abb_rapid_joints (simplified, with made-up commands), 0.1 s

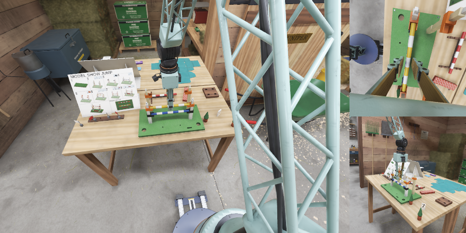R joints -22 33 112 0 34 102, 673 265 170, 0 0 -100, 98 17 0, 31. Torso joints 146. Base. Camera 58 213 754, 66 2 -75, 4 -100 0
MoveAbsJ [-22.4,33.4,112.4,0.1,34.4,102.3], v10, fine, tool0;
g_MoveTo 31.4;
Set_torso [146.4];
Set_base [0.0,0.0,0.0];

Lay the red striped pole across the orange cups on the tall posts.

MoveAbsJ [-22.4,32.8,112.2,0.1,35.2,102.3], v30, fine, tool0;
